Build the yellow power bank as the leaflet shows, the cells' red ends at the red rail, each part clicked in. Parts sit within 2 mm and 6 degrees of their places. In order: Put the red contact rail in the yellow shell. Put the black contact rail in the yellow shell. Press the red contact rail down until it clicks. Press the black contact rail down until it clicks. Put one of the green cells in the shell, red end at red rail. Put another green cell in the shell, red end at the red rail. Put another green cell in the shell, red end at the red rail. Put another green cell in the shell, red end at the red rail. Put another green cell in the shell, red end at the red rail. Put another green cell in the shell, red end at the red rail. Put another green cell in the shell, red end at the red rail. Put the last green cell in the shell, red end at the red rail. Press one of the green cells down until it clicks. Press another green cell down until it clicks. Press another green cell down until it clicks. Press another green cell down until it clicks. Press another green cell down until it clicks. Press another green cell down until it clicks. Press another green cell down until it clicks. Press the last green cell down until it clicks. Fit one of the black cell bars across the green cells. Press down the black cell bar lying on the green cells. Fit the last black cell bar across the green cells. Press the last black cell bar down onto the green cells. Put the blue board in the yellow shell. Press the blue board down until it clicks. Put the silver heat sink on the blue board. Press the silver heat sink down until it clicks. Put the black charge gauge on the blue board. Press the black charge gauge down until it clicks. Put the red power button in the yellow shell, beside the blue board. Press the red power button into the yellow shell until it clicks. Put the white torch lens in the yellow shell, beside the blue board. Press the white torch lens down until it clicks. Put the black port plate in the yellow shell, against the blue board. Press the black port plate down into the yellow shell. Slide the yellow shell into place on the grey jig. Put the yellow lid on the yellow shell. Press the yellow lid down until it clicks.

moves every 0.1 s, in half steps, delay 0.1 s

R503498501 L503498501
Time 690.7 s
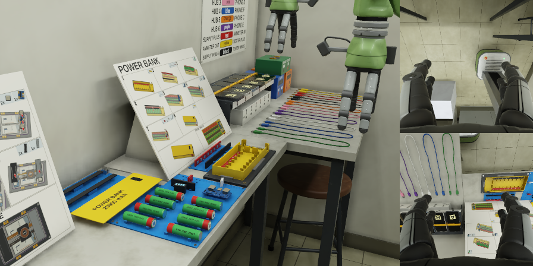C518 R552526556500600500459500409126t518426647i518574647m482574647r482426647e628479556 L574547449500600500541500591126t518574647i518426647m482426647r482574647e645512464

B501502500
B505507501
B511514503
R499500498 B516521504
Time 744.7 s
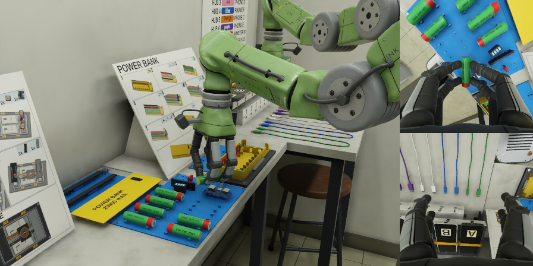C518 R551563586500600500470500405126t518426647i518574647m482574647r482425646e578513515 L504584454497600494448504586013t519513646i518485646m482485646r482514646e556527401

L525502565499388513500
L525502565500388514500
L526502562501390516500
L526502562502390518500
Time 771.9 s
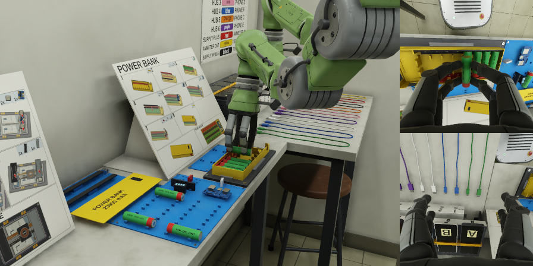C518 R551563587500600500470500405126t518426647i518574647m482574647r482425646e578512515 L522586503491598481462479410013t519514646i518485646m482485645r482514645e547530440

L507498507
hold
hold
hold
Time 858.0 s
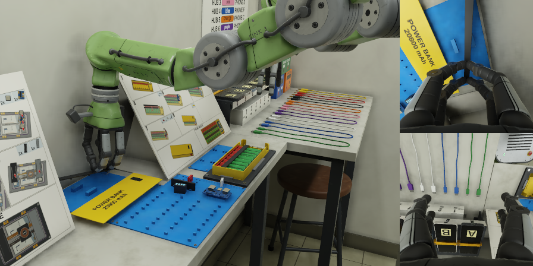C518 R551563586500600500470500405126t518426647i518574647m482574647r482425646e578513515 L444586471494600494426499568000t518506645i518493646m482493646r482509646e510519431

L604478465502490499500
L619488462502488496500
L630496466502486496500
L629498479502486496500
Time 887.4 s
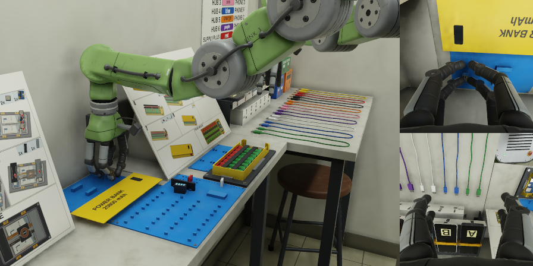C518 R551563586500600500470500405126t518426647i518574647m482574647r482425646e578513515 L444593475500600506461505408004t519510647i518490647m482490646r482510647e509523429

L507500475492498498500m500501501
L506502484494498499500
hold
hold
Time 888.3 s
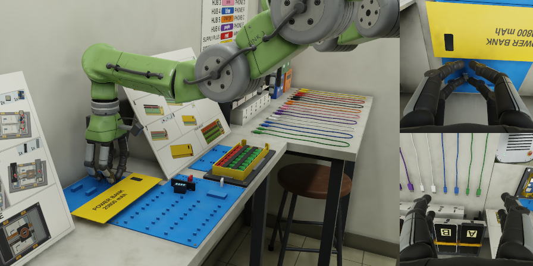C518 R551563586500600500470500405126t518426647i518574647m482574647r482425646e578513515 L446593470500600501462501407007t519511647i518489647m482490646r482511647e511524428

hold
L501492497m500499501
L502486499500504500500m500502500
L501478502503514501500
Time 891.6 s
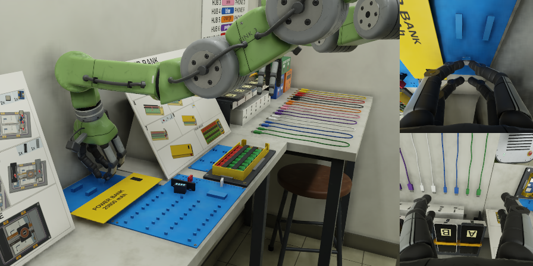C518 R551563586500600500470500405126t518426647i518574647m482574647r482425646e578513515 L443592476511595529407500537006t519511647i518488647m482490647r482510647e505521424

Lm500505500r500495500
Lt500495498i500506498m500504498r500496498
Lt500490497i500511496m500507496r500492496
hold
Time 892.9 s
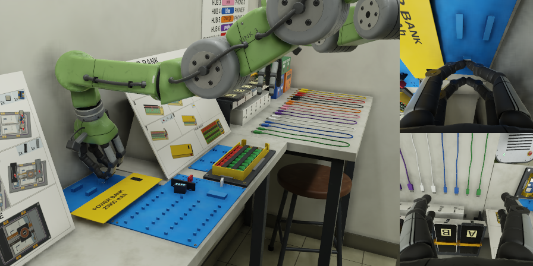C518 R551563586500600500470500405126t518426647i518574647m482574647r482425646e578513515 L443592476511595529407500537000t518507646i518491646m482494645r482506645e505521424

L516458491t500497499i500506498m500503499r500497499
L540454480i500507498m500504499r500496499
L566462469t500495498i500508497m500506498r500494498
L594474457501502497500i500509497m500508497r500493497
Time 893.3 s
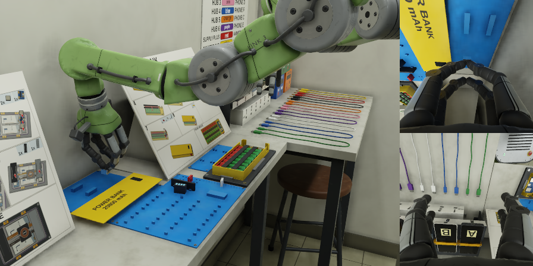C518 R551563586500600500470500405126t518426647i518574647m482574647r482425646e578513515 L445585475511595529407500536001t519508646i518491646m482494646r482506646e510525422

L615486452t500493497i500510496m500509496r500491496
L626494454498502497500t500492496i500511495m500510495r500490495
L627498466498502497500t500491496i500513494m500511495r500489495
L625500491
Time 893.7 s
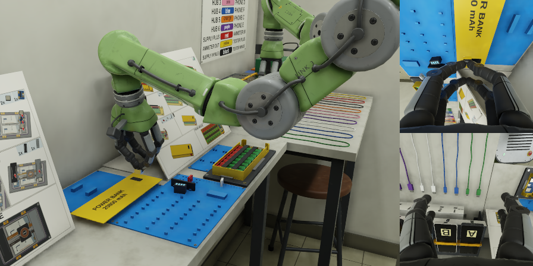C518 R551563586500600500470500405126t518426647i518574647m482574647r482425646e578513515 L470580465511595529407500537000t519508646i518492647m482494646r482506646e530535412

L622502518499502496500
L611502548
L598504571499502496500
L586504589
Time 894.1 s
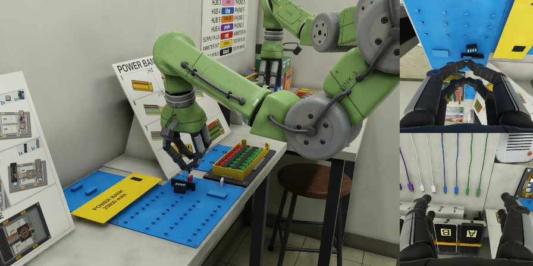C518 R551563586500600500470500405126t518426647i518574647m482574647r482425646e578513515 L495580468512595528407501537000t519508646i518492647m482495646r482506646e547540406

L578502599501502497500
L575502601
L573502603
L574502604
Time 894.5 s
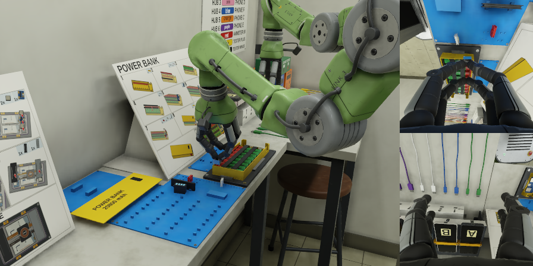C518 R551563586500600500470500405126t518426647i518574647m482574647r482425646e578513515 L512581489514595527408502538000t519508646i518492647m482495646r482506646e548540412

L573502605502502499500
L573502605
L570502602
L564500589
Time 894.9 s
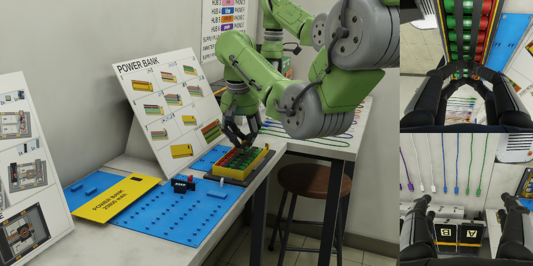C518 R551563586500600500470500405126t518426647i518574647m482574647r482425646e578513515 L525582508514595526408503539000t519508646i518492647m482495646r482506646e547538425

L554500575503500498500
L537500550
L522498529
L510498510
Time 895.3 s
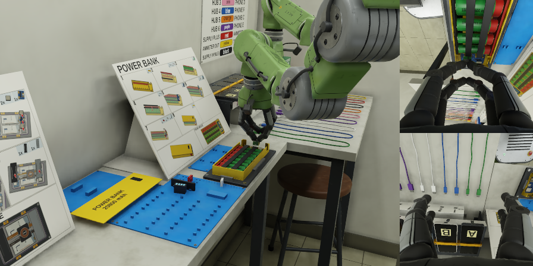C518 R551563587500600500470500405126t518426647i518574647m482574647r482425646e578513515 L538583527515595526408504539000t519508646i518492647m482495646r482506646e548534436

Lt500494497i500509496m500507497r500493497e498514508
Lt500496499i500505498m500503499r500496499
hold
Lm500504498r500496498e497514507
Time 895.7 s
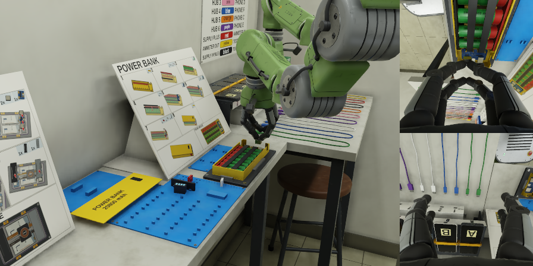C518 R551563586500600500470500405126t518426647i518574647m482574647r482425646e578513515 L539583529515595527408504539000t519508646i518492647m482494646r482506646e548534437

Lt500496498e497514507
Le497514507
Le497514507
Le498514508
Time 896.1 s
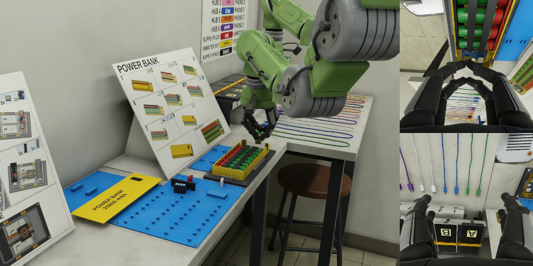C518 R551563586500600500470500405126t518426647i518574647m482574647r482425646e578513515 L539583529515595527408504539000t519508647i518492647m482494646r482506646e548534437

Le498514508
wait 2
L503500501492500503500
L506504501487502506500
L504508499491502504500i500506497m500505498r500495498
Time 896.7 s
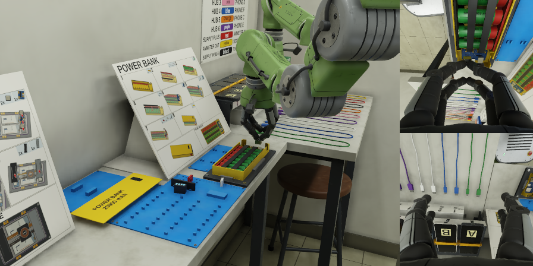C518 R551563586500600500470500405126t518426647i518574647m482574647r482425646e578513515 L539583529515595527408504539000t519508647i518492647m482494646r482506646e548533438

L502512499i500505497m500504498r500496498
L501516497
L501520497
L501518497
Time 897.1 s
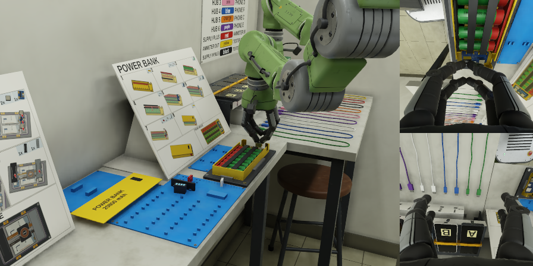C518 R551563586500600500470500405126t518426647i518574647m482574647r482425646e578513515 L539586529513597521408504540000t519508647i518491646m482494646r482507646e548532441

L501512497
L501506497
L502502499
hold
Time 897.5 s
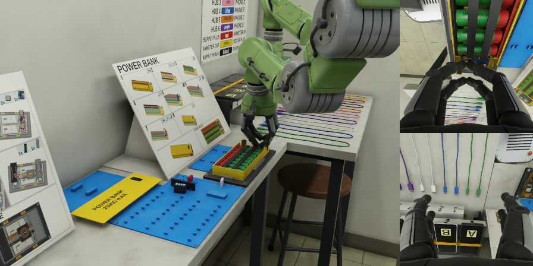C518 R551563586500600500470500405126t518426647i518574647m482574647r482425646e578513515 L539589529513597521408504540000t519508647i518491646m482494646r482507646e548532440

hold
hold
Lt500498499i500503499m500502499r500498499
Lt500502500i500499500m500497501r500502501
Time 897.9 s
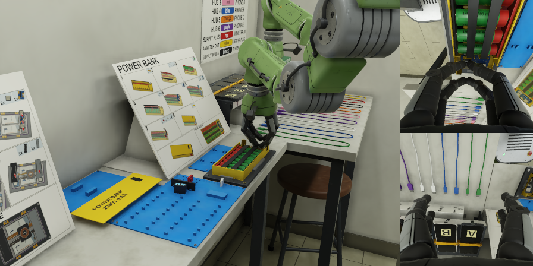C518 R551563586500600500470500405126t518426647i518574647m482574647r482425646e578513515 L539589529513597521408504540000t519508646i518491646m482494646r482507646e548532440

Lt500504500i500497501m500495501r500505501
Lt500504500m500495501r500505501
hold
Li500498500
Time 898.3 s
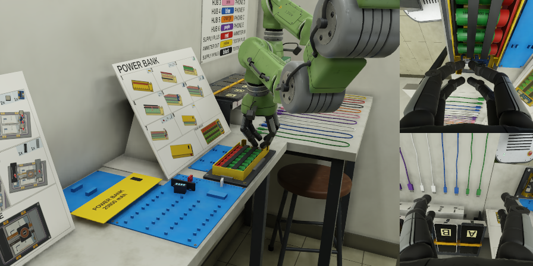C518 R551563586500600500470500405126t518426647i518574647m482574647r482425646e578513515 L539589529513597521408504540005t519511646i518490647m482490647r482510646e548532440

L502496496
L502496496498500501500i500498500
L502496499495498503500
L501498502489494505500
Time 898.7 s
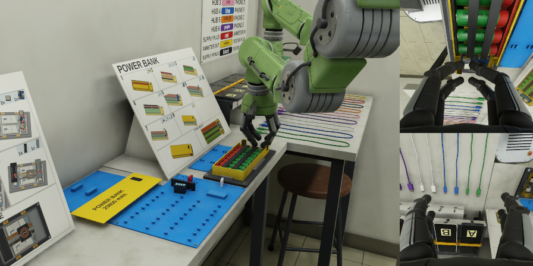C518 R551563586500600500470500405126t518426647i518574647m482574647r482425646e578513515 L539589529513597520408504540008t519512646i518488646m482488647r482512647e548532440

L501498502481492511500
L502498503477492513500
L501498502480492514500
L502498499485494510500
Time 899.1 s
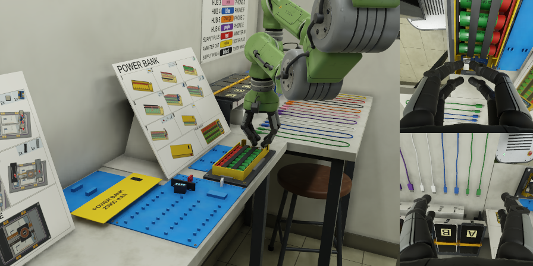C518 R551563586500600500470500405126t518426647i518574647m482574647r482425646e578513515 L539589529505600508406502534008t519512646i518488646m482488647r482512647e549528447

L502496499492496506500
hold
hold
Lt500498500i500503500m500503500r500497500
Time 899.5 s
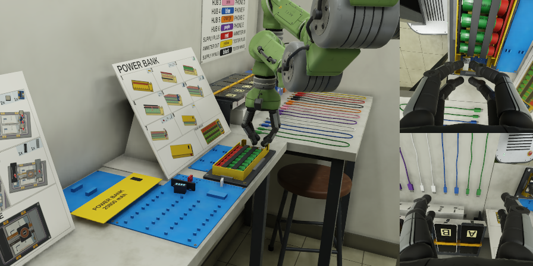C518 R551563586500600500470500405126t518426647i518574647m482574647r482425646e578513515 L539589530501600502405500532008t519512646i518488646m482488647r482512647e550525452

L501500497t500496500i500505500m500506500r500495500
Lt500496500r500494500
Lt500496500i500505500m500506500r500494500
Lt500496500i500505500
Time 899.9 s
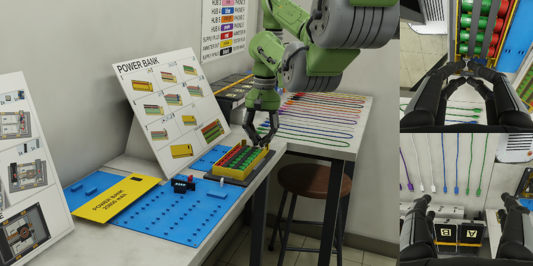C518 R551563586500600500470500405126t518426647i518574647m482574647r482425646e578513515 L539589530501600502405500532000t519508646i518492647m482493647r482508647e550525451

L501502497t500495498i500508497m500510496r500491496
L501506497t500487494i500520490m500522489r500479489
L502512499t500492496i500512494m500513493r500487493
L502518499t500497499i500505498m500507497r500493497
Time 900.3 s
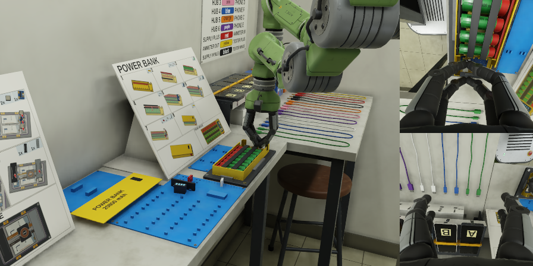C518 R551563586500600500470500405126t518426647i518574647m482574647r482425646e578513515 L539590529501600502405500532000t519506646i518495646m482495647r482506647e550525451

L502528496t500493497i500510496m500511495r500488495
L502538496t500485493i500521489m500523487r500477487
L504538495i500522489m500524486r500476486
Lt499490496i500516494m500518491r500483491
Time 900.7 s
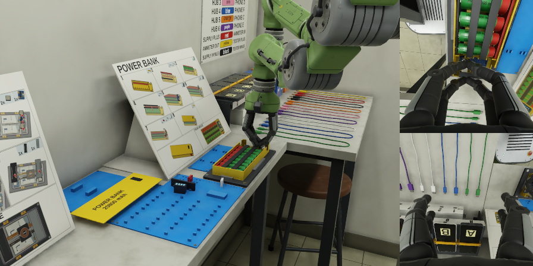C518 R551562586500600501470501405126t518426647i518574647m482574647r482425646e578513515 L539591530500600503405499531000t519505645i518495645m482495647r482505647e550524453

L503536493t499495498i500509497m500511495r500489495
Li500508498m500510496r500490496
hold
L503530493t499495499
L503520493m500511495
